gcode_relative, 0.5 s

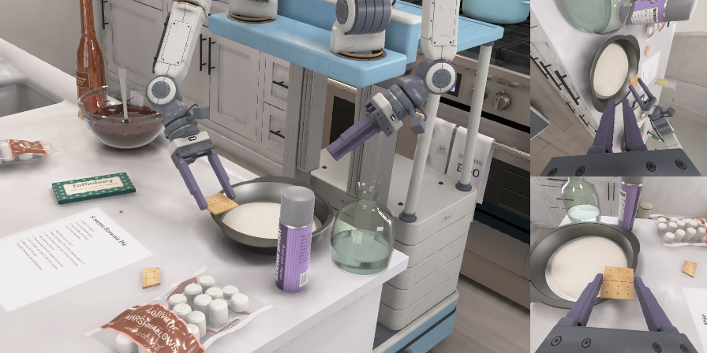R 770 256 56, 5 76 -64, 100 -6 0, 58. L 567 380 148, 67 -40 -63, 67 -5 74, 13. Camera 1555 1169 738, -63 -63 -46, -72 69 5

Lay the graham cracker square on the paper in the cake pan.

T1 G91 G1 X-7.0 Y8.2 Z10.8 A0.0 B0.0 C0.0 S47.5
T2 G91 G1 X0.0 Y-0.1 Z0.0
